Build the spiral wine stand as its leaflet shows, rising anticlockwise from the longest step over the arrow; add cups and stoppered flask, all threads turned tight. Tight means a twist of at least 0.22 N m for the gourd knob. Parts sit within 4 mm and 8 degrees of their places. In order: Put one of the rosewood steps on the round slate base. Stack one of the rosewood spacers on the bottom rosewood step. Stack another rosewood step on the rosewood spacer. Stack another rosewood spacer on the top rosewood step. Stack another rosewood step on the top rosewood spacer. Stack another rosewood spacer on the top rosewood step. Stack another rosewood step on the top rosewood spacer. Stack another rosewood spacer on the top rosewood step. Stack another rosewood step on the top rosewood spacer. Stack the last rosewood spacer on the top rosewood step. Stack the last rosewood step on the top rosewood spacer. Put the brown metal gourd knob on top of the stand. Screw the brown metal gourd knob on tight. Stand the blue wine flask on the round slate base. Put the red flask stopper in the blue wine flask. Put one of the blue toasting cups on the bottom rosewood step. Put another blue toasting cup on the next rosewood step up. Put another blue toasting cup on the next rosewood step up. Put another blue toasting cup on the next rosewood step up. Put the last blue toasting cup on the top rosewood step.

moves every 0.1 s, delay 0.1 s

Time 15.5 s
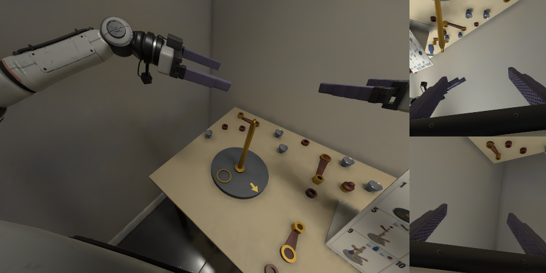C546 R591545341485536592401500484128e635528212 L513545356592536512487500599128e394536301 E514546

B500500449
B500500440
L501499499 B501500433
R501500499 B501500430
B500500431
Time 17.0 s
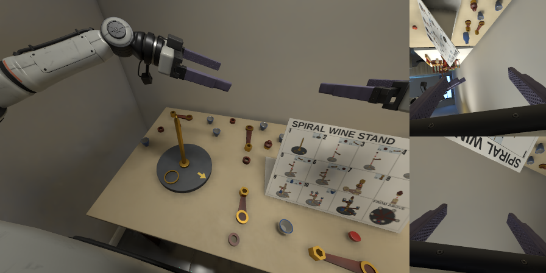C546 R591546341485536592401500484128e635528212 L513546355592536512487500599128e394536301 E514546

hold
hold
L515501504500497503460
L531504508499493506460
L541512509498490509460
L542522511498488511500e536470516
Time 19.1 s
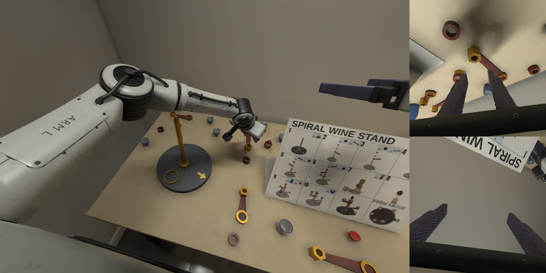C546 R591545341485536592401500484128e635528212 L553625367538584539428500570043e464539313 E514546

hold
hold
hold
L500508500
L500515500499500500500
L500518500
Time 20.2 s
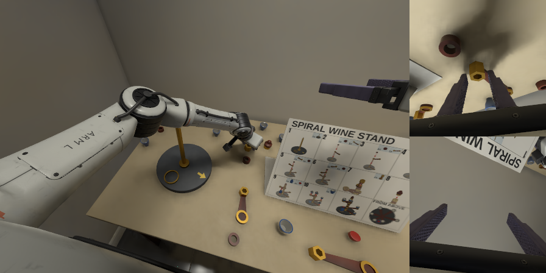C546 R591546341485536592401500484128e635528212 L554636366538584539428500570043e467547311 E514546

hold
L500500500500500500460
L500500500500500500460
L500500500500500500460
hold
L500500500500500500469
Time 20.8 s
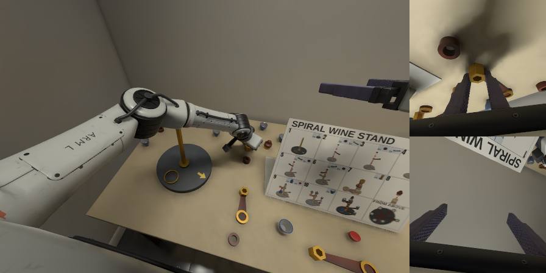C546 R591546341485536592401500484128e635528212 L554636366538584539428500570030e467547311 E514546

hold
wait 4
L498484499500503500500
L495468498500506500500e483477508
L489458496500511500500e472471510
Re500500500 L485456493500516499500e464473510
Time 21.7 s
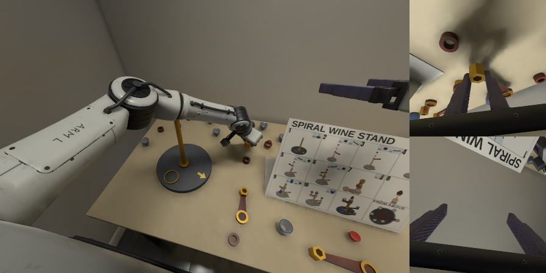C546 R591546341485536592401500484128e635528212 L550623365543584534438500578030e460539314 E514546

L484456493500519499500
L484459493500519500500
L483461492500519500500
L483462492500519500500
L483463492500519500500
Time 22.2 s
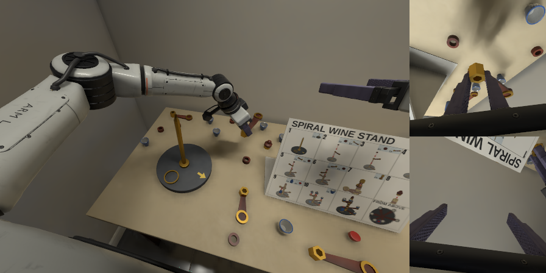C546 R591545341485536592401500484128e635528212 L541601360552584517469500595030e441532316 E514546

L483464492500519500500e480493499
L482464492500519499500e483492499
L482463492500519499500
L481464492500519500500
L481465492500518500500
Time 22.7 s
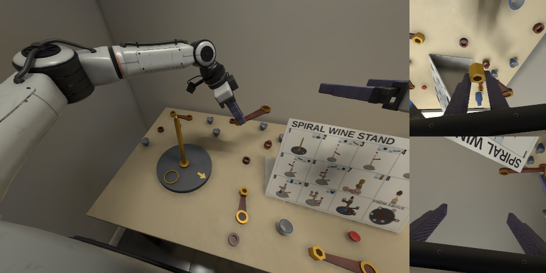C546 R591546341485536592401500484128e635528212 L532584356555584499502500600030e432528316 E514546

L480467492500518500500
L478469492500519500500
L477471491500519500500e499489498
L476473491500518500500
L475475491500518500500
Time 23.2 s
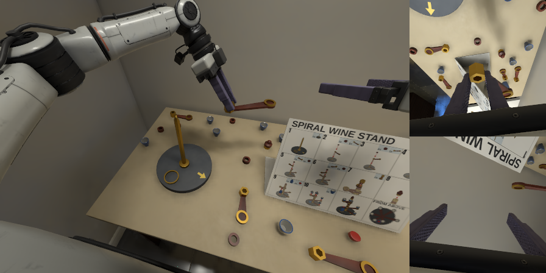C546 R591546341485536592401500484128e635528212 L520567351551584480536500593030e430523315 E514546

L473478490500519500500
L470483489500519500500
L469485489500518500500
L466489489500518500500
L464493488500518500500e490497498
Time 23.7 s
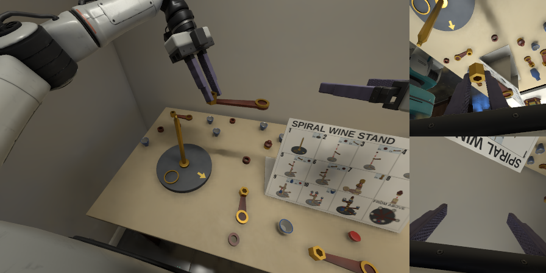C546 R591545341485536592401500484128e635528212 L501557344540584462569500572030e429521314 E514546

L461498488499518500500e487498497
L460500487499518500500
L462502488500518500500
L466504489500516501500
L475507492500511501500
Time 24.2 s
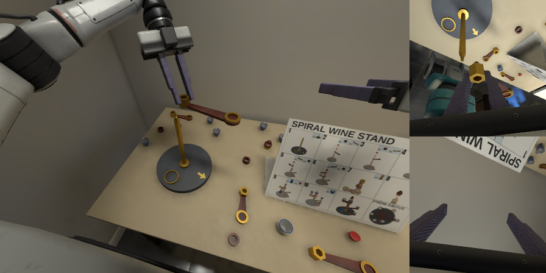C546 R591546341485536592401500484128e635528212 L481559338526584452588500547030e421522313 E514546

L485509496500506500500
L494506498499503500500
hold
hold
hold
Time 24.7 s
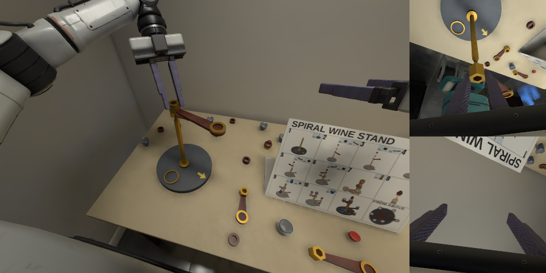C546 R591546341485536592401500484128e635528212 L478561337523583450590500543030e419524312 E514546

L499506500
L499513500
L499516500e495504499
L500516500
L500518500
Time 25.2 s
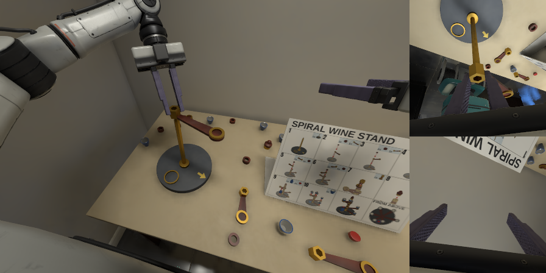C546 R591546341485536592401500484128e635528212 L478567337523583450590500543030e417526312 E514546

L500523500
L499532502501500500500
L499540502
L499547502e496518500
L499551502e497518500
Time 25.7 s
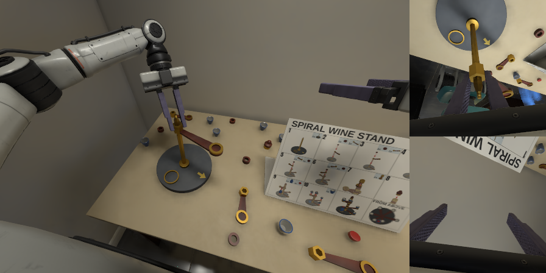C546 R591545341485536592401500484128e635528212 L478586336523583450591500542030e415534312 E514546

L499552502
L499552502
L499552503
L499551502e506520500
L499545502
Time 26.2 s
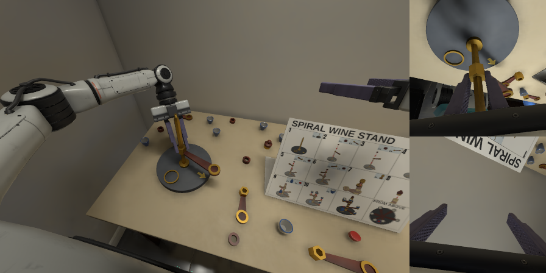C546 R591545341485536592401500484128e635528212 L478615336524583450591500542030e416547312 E514546

L499537502
L499527502
L499518502501500500513
L499509502
hold
